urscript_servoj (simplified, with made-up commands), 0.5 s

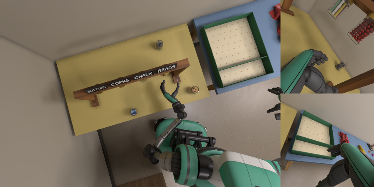R joints 86 63 -42 126 -106 103 -128, 445 -220 352, 0 0 -100, 100 0 0, 96, tips 15 -12 123, 21 106 124, 4 106 125, -13 107 122, -28 104 102. L joints -6 27 -15 132 -45 -71 154, 496 287 144, 97 -7 -21, -5 -99 12, 80, tips 15 1 124, 21 -95 126, 4 -94 125, -12 -95 122, -28 -95 107. Torso joints 217. Base. Camera 327 463 1247, 7 2 -100, 14 -99 -1
right: servoj([1.5060, 1.0960, -0.7287, 2.1998, -1.8437, 1.8044, -2.2292])
right: rq_move(0)
right: set_thumb([0.015, -0.012, 0.123])
right: set_index([0.021, 0.106, 0.124])
right: set_middle([0.004, 0.106, 0.125])
right: set_ring([-0.013, 0.107, 0.122])
right: set_little([-0.028, 0.104, 0.102])
left: servoj([-0.1017, 0.4782, -0.2676, 2.2985, -0.7908, -1.2334, 2.6803])
left: rq_move(42)
left: set_thumb([0.015, 0.001, 0.124])
left: set_index([0.021, -0.095, 0.126])
left: set_middle([0.004, -0.094, 0.125])
left: set_ring([-0.012, -0.095, 0.122])
left: set_little([-0.028, -0.095, 0.107])
set_torso([0.217])
set_base([0.000, 0.000, 0.0000])

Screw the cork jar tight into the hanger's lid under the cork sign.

right: servoj([1.5074, 1.0946, -0.7289, 2.1991, -1.8443, 1.8057, -2.2294])
left: servoj([-0.4371, 0.4535, -0.1390, 2.3307, -0.7364, -0.5500, 2.5775])
left: set_index([0.021, -0.095, 0.125])
left: set_middle([0.004, -0.095, 0.125])
left: set_ring([-0.012, -0.096, 0.122])
set_base([0.000, 0.000, -0.0001])
